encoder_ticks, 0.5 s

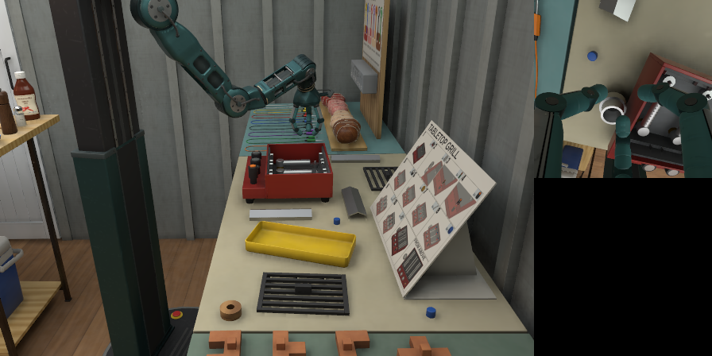R joints -43 31 83 29 -86 134, 421 379 134, 3 -1 -100, 6 -100 1, 40, tips 0 -29 153, 24 14 152, -24 14 152. Torso joints 792. Base. Camera 692 -1187 627, -24 89 -39, 97 25 -3
1564,2400,2991,2375,1072,3569,40,0,-29,153,24,14,152,-24,14,152,792,0,0,2048

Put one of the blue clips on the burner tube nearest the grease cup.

1501,2479,2689,2359,1317,3572,40,0,-29,152,24,14,152,-24,14,152,792,0,0,2048
